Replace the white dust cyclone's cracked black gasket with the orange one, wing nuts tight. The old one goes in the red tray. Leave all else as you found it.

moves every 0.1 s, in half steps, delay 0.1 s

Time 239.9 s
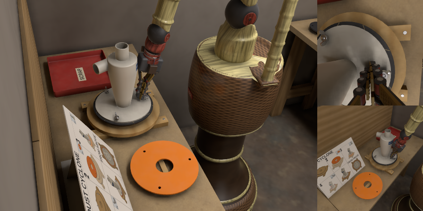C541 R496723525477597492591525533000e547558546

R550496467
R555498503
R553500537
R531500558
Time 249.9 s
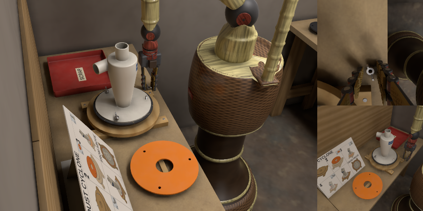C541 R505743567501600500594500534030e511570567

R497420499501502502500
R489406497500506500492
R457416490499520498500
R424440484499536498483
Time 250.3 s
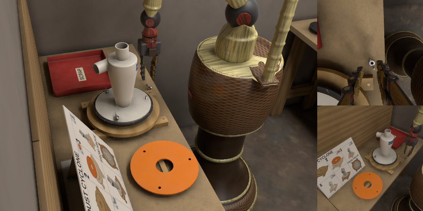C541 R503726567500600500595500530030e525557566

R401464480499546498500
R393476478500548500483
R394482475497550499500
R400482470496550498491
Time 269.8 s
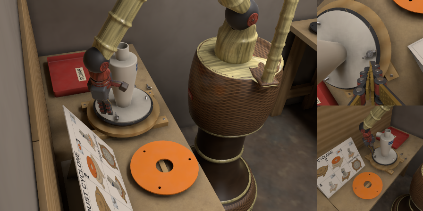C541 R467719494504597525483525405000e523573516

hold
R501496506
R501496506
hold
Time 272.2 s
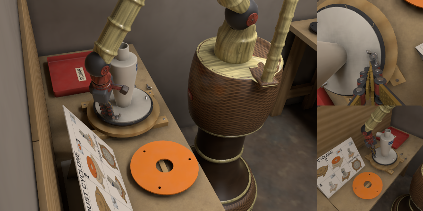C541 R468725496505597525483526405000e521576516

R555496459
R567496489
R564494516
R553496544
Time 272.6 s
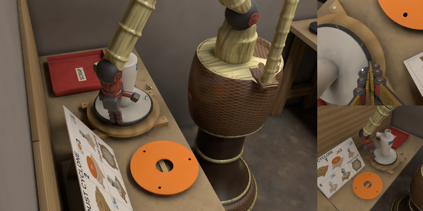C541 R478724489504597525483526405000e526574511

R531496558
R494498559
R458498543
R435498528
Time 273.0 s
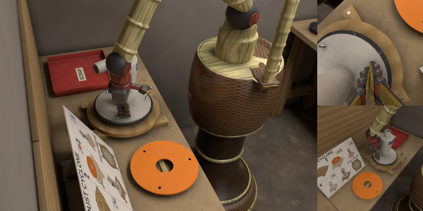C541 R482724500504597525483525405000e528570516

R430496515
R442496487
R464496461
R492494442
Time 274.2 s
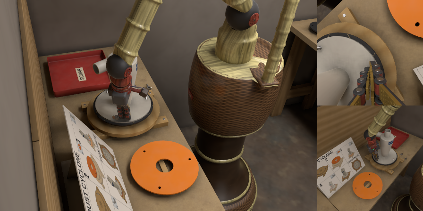C541 R484724497504597525483525405000e529570514

R440496527
R428496511
R432496497
R458496471
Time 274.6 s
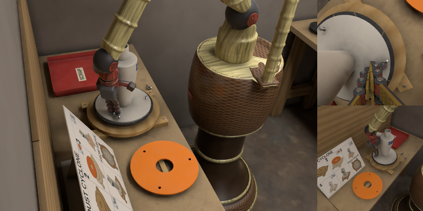C541 R471724502505597525483525405000e524573519

R485496446
R518496439
R542496448
R561496474
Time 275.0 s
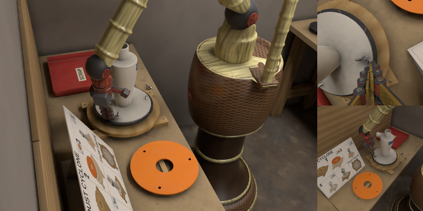C541 R470724491505597525483526405000e522577514

R567494501
R562494532
R545496550
R510498559
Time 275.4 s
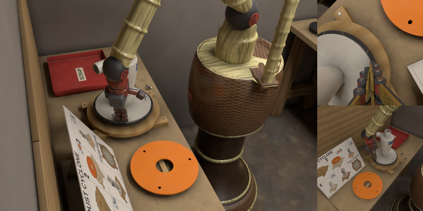C541 R483723492504597525483525405000e529572513

R476498555
R448498539
R433496520
R434496496
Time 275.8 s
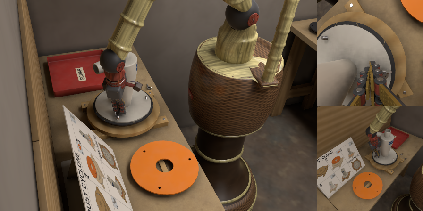C541 R476724502505597525483525405000e526571518

R449498476
R476496454
R506496441
R537496447
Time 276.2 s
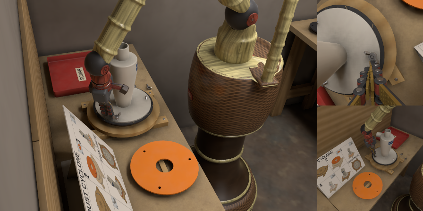C541 R468724495505597525483526405000e521576517

R558496465
R568496494
R565494518
R540480518e512480505
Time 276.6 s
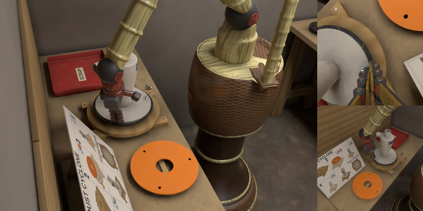C541 R479724490504597525483526405000e527574512

R512468509499500498510e506482506
R493464504496502500508e502484512
R489470509492506502522e500486521
R481482515486512503500e493490527
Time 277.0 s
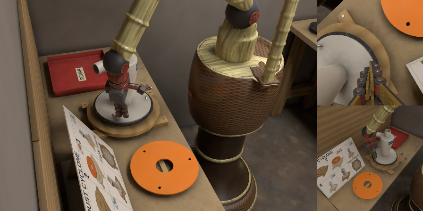C541 R481718491504597523482523404000e531568515

R474498519481516506532e484496532
R474504519482516505500e482500529
R479502516484512504500e485502522
R489498509490506503500e489504513
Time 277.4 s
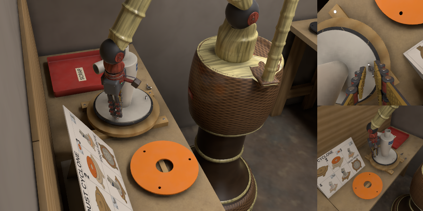C541 R476718495502599510471510405023e530565522

Re492506502
hold
hold
R501502502502490499500
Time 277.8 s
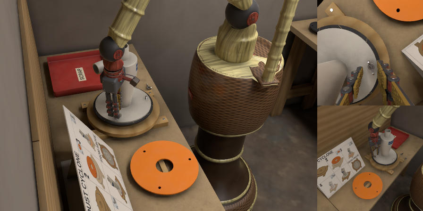C541 R475718495501600508469508405032e529565524

R503508501501480497500
R503514501501482497500
R501516502502488499500
R501520502
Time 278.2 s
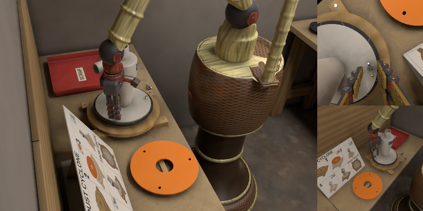C541 R475720495502600509480509402032e528567522

R503518501
R504510502
hold
hold
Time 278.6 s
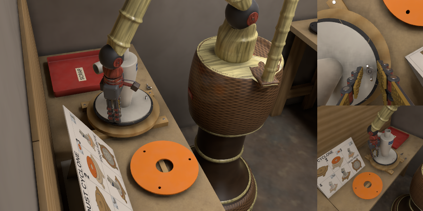C541 R475724495502600509481510402032e526569521

R501496502500500500468
hold
hold
hold
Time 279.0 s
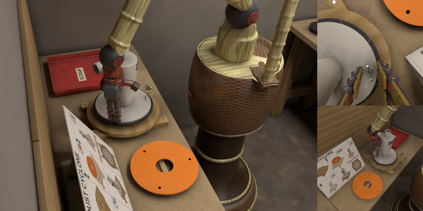C541 R475724495502600509481510402032e526569521

hold
hold
hold
hold
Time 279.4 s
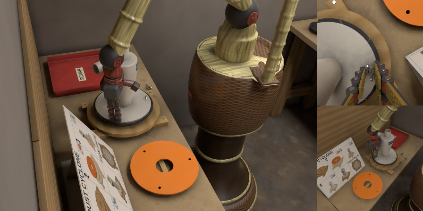C541 R475724495502600509481510402016e526569521

hold
hold
R502498503498498501500
R502498503500488500500
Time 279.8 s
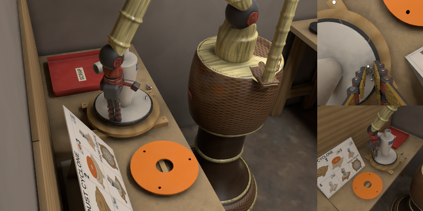C541 R475724495502600509482509402015e526569521

R502496503499478498500
R501496502501472497500
R501494502501470497500
R501492502499472498500
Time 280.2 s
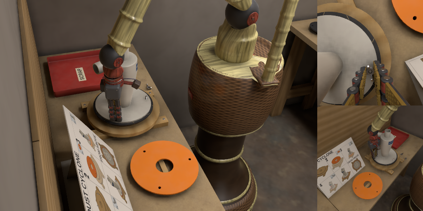C541 R475724495502600509499510400015e526569521

R502490503499476498500
R502492503499486498500
hold
hold
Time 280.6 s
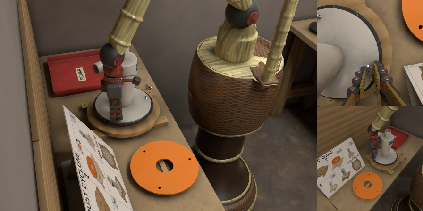C541 R475723495502600509513509401015e527568521

R501490502
R501480502
R503468501
R503462494
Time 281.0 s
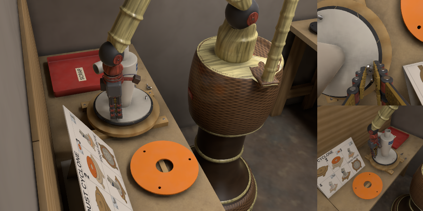C541 R475721495502600509513509401015e527567522

R506466467
R517476442497498499500
R553492447494492501500
R584502466489490501500
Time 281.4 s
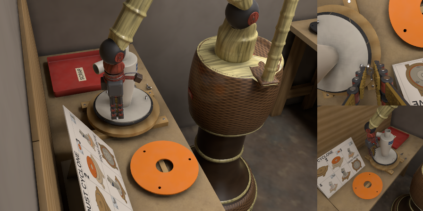C541 R478715486501600508514508401015e531565520

R603504487488490500500
R604506501490488499500
R602512513493488499500
R601518523497488499500
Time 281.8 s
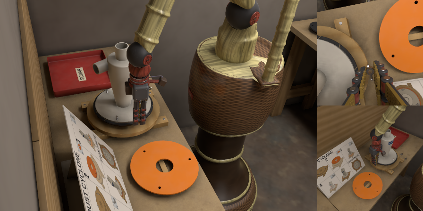C541 R500717483500600501523501403015e542560519

R598520531497488499500
R592526537499490498500
R584540538499490498500
R571558531499492498500
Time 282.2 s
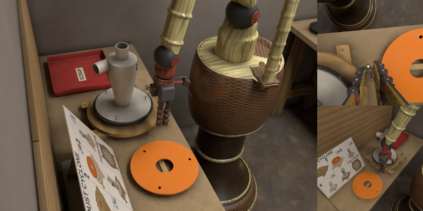C541 R520723489499600500531500405015e549557519

R543570519499494498500
R516572507
R502556503
R502536503
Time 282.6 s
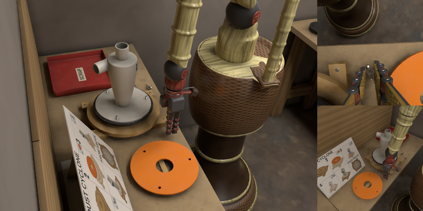C541 R528739493501600500534500406015e545566511

R502520503
R505512504
R502506503
Re487502482
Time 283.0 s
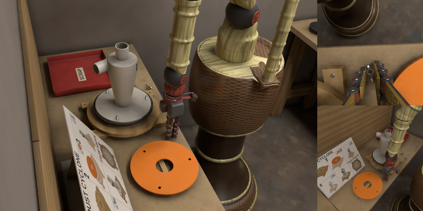C541 R528744493500600500534500406015e542571508

hold
hold
hold
hold
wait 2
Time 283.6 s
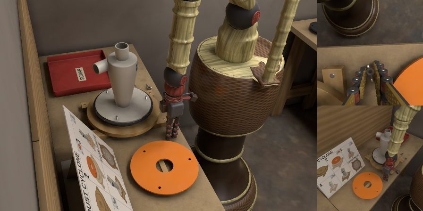C541 R528744493500600500534500406015e541571507

R501496502
hold
hold
hold
R502498503500500500515
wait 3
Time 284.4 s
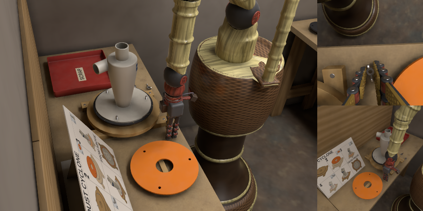C541 R528744493500600500534500406015e541571507

hold
hold
hold
R501498502
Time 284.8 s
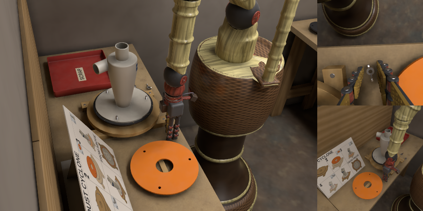C541 R528743493500600500534500406030e541571507

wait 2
R501474502
R501448502
R501418502
R502400503500498500505
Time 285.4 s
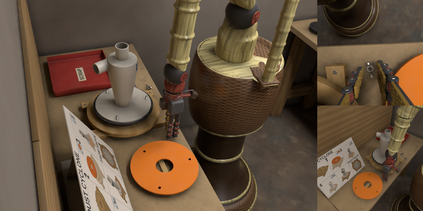C541 R528738493500600500534500406030e544567510

R496390505500490500500
R492388507500484500513
R486388508502478499500
R484388509502472499519
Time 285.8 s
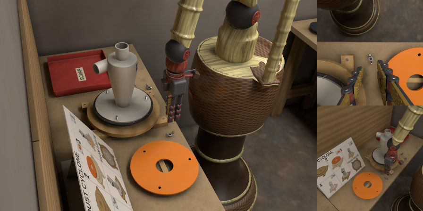C541 R527716493500600499540499408033e557551525

R484388509502470499500
R485386511502470499512
R485386511502470499500
R484388512502470499512
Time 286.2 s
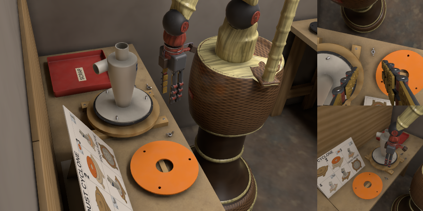C541 R524692495500600499559500419055e571540541

R484388512503470501500
R480390514501470502511
R466396522500468500500
R448408530502464499506
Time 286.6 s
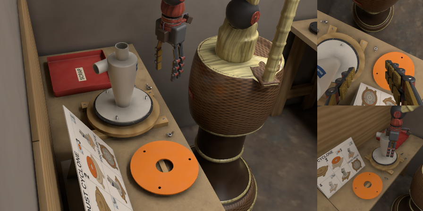C541 R520668497499600499575500434070e583535553

R427436542502464499500
R411464551502466499500
R403484555503468501500
R403494555503470501500
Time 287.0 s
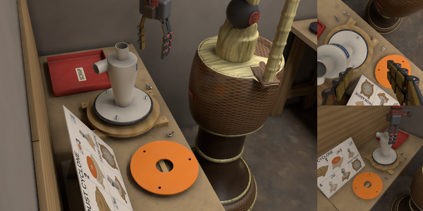C541 R505654505501600499590499456076e582535555

R409500554501472502500
R417500552502474503500
R439500542502480503500
R460498527502488503500
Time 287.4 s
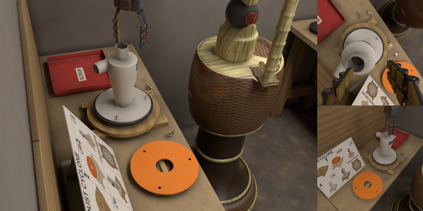C541 R485654516501600499597499476076e571537553

R482498513501494502500
R496498505501498502500
hold
hold
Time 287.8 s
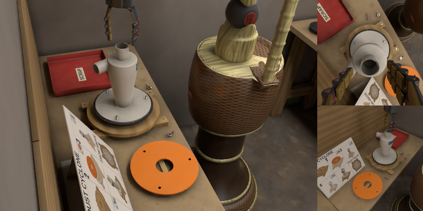C541 R480654519501600500598499482076e567537553

R499516503500500500496
R499536503
R499546503
R501544502
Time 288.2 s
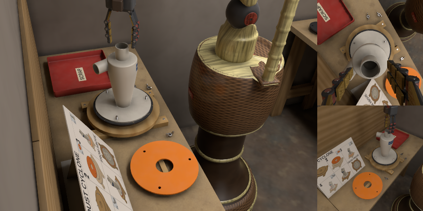C541 R480658519500600500598500482076e565538552

R502540503
R502532503
R502516503
hold
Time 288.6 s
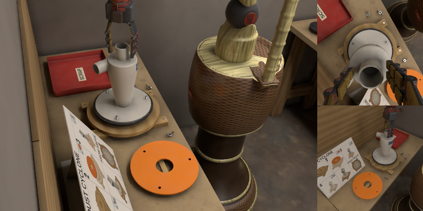C541 R479668519500600500598500482072e561540550

hold
R501496502500500500460
R501498502500500500460
R501498502500500500460
